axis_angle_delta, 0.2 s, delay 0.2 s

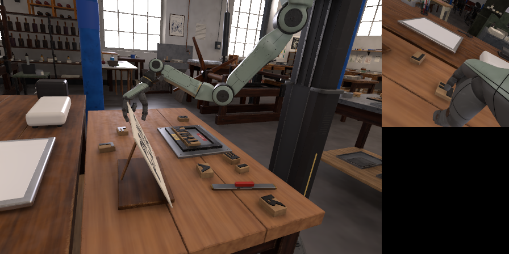R 696 -144 76, -6 21 -98, 98 17 -2, 35, tips 19 19 149, 20 93 150, 8 52 90, -13 49 80. Base. Camera 737 877 403, -28 -90 -34, -96 27 8

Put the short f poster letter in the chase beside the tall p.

position: 5.0 -1.0 -0.3; rotation: 0.98 0.21 0.05 7.5; gripper: 3.5; thumb: 0.1 0.0 0.0; index: 0.0 0.0 0.0; middle: 0.0 0.0 0.0; ring: 0.0 0.0 0.0
